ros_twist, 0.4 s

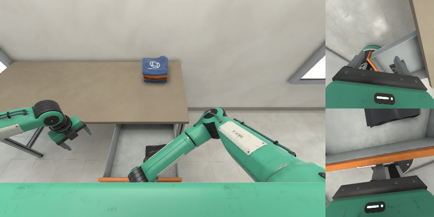R 225 94 742, 0 1 -100, 1 -100 -1, 0. L 388 390 949, -1 0 -100, 77 -64 -1, 90. Base. Head 0 52. Camera 129 3 1518, 61 0 -79, 0 -100 0

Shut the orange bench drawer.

right_twist: {linear: {x: 0.018, y: -0.001, z: -0.001}, angular: {x: 0.00, y: -0.02, z: 0.00}}
right_gripper: {position: 0.000}
left_twist: {linear: {x: 0.000, y: 0.000, z: 0.000}, angular: {x: 0.00, y: 0.00, z: 0.00}}
left_gripper: {position: 0.090}
cmd_vel: {linear: {x: 0.000, y: 0.000}, angular: {z: 0.000}}
head: {pan: 0.00, tilt: 0.00}
